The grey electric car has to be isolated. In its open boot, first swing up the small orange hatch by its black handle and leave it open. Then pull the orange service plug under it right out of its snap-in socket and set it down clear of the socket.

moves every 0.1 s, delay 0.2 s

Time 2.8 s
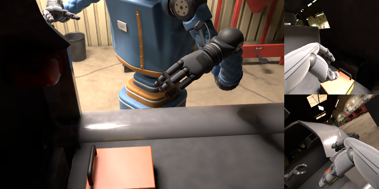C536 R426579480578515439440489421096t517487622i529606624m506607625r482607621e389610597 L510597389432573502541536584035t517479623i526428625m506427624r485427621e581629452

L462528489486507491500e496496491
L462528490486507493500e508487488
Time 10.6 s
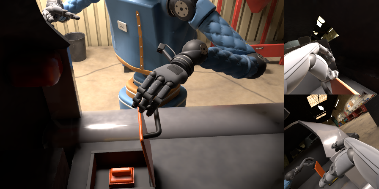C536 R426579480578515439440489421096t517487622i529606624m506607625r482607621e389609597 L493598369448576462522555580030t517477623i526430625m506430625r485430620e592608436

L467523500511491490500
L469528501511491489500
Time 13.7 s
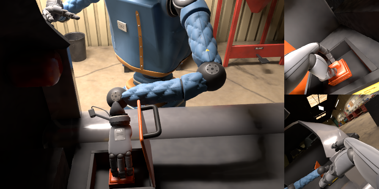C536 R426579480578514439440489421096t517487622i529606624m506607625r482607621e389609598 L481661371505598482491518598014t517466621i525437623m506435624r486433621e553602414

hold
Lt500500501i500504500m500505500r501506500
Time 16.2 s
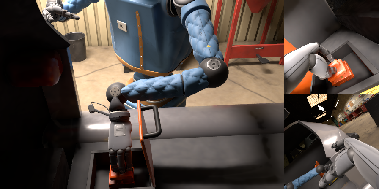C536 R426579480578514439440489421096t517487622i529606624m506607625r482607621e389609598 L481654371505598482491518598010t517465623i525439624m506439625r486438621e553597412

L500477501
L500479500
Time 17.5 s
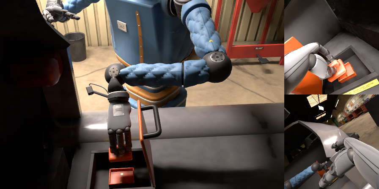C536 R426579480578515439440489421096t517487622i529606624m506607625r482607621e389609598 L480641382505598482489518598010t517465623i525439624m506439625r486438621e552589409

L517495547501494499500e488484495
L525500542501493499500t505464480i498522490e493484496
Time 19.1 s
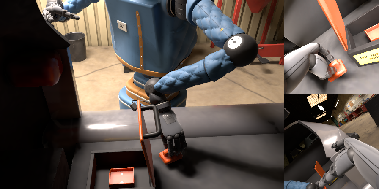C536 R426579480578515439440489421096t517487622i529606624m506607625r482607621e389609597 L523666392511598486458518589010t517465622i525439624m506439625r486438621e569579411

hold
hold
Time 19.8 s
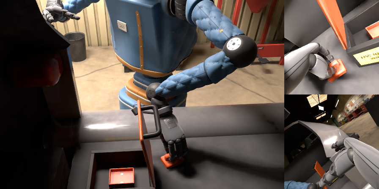C536 R426579480578515439440489421096t517487622i529606624m506607625r482607621e389609597 L524668391511598485458518589011t517465623i525438624m506438625r486437621e569579411

L500499500500499500500t500501500i500499500m500499500r500498500
Lt500502500i500498500m500498500r500498500
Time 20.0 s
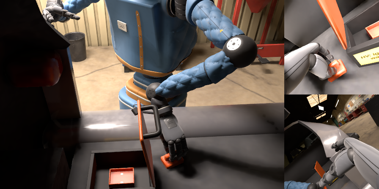C536 R426579480578515439440489421096t517487622i529606624m506607625r482607621e389609597 L524668392511598485458518589014t517467623i525436625m506437625r486436621e569579411

Lt500505500i500496500m500496500r500496500
L501499501t500506500r500498500
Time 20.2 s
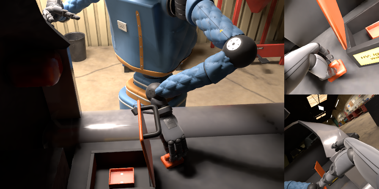C536 R426579480578514439440489421096t517487622i529606624m506607625r482607621e389609597 L524668391511598486457518589016t517468623i525435625m506435625r486435621e569579410

Lt500507501i500499500m500499500
Lt500506501
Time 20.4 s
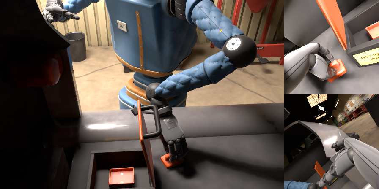C536 R426579480578515439440489421096t517487622i529606624m506607625r482607621e389609597 L524668391511598486457518589020t517470623i525433625m506433625r486433621e569579410

L500498501t500509501i500498500m500497500r500497500
L500490501t499510501i500496500r500496500
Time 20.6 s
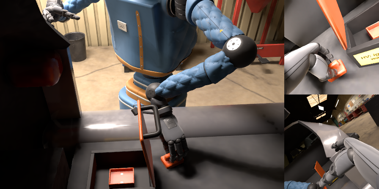C536 R426579480578515439440489421096t517487622i529606624m506607625r482607621e389609598 L524668391511598486457518589022t517471623i525433625m506433625r486433621e569579410

L501480501i500497500r500498500
L503468500498500499500t500505500i501495500m500495500r500495500
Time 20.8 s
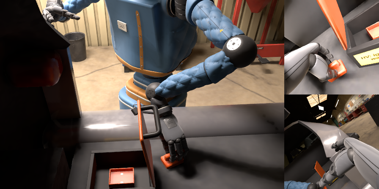C536 R426579480578515439440489421096t517487622i529606624m506607625r482607621e389609597 L524667392511598486457518589030t517478623i525431625m506431625r485431621e570579411

L505459501497500499500t500499500i500497500m500497500r500497500
L508455501496501498500t500504500i501493500m500493500r499493500
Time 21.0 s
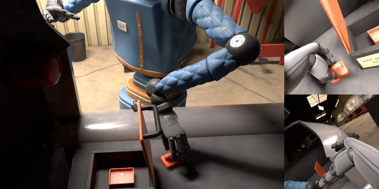C536 R426579480578514439440489421096t517487622i529606624m506607625r482607621e389609597 L524660391512598485457519588035t516481624i526429625m506429625r485429621e573576411

L512456501496501498500t500501500i500498500m500498500r500498500
L516458501495500497500t500506500i501493500m500493500r499493500
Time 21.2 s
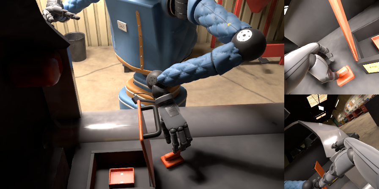C536 R426579480578514439440489421096t517487622i529606624m506607625r482607621e389609598 L526648392513597481459523588041t517482624i526425625m506425625r485425621e577573413

L518460502495500497500t500501500i500499500m500499500r500498500
L515467502496500498500t500506500i501494500m500494500r499494500
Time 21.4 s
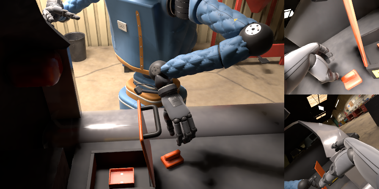C536 R426579480578514439440489421096t517487622i529606624m506607625r482607621e389609598 L529642392514597479459525587043t517483624i526424625m506424625r485423621e583571415

L511477501t500507500i501493500m500493499r499493500
L506488500499500499500
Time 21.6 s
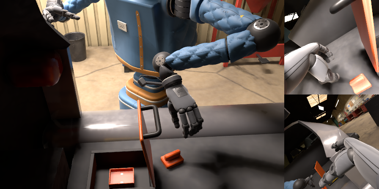C536 R426579480578514439440489421096t517487622i529606624m506607625r482607621e389609598 L532634392516596476459529587048t516485624i526421625m506421625r485421621e588569418

hold
L501498501
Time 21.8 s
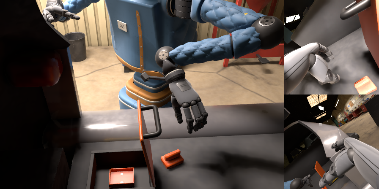C536 R426579480578514439440489421096t517487622i529606624m506607625r482607621e389609597 L534632392516596475459529587058t516490624i527416625m506416624r484415621e590569419

hold
hold
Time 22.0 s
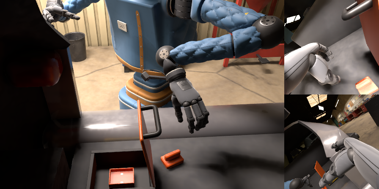C536 R426579480578515439440489421096t517487622i529606624m506607625r482607621e389609597 L534631392516595475460530587060t516491624i527415625m506415624r484414621e590569419

L500499501
hold
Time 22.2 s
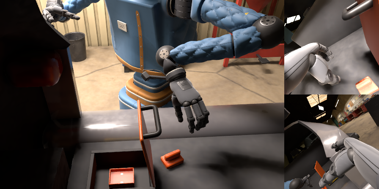C536 R426579480578515439440489421096t517487622i529606624m506607625r482607621e389609597 L534631392516595475460530587060t516491624i527415625m506415624r484414621e590569420

hold
hold
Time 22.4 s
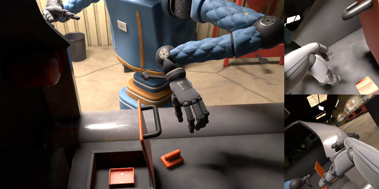C536 R426579480578515439440489421096t517487622i529606624m506607625r482607621e389609597 L534631392516595475460530587060t516491624i527415625m506415624r484414621e590569419

hold
hold
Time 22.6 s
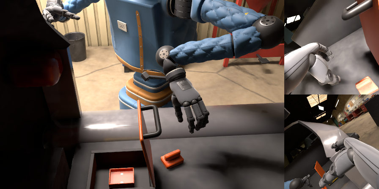C536 R426579480578515439440489421096t517487622i529606624m506607625r482607621e389609597 L534631392516595475460530587060t516491624i527415625m506415624r484414621e590569419

done
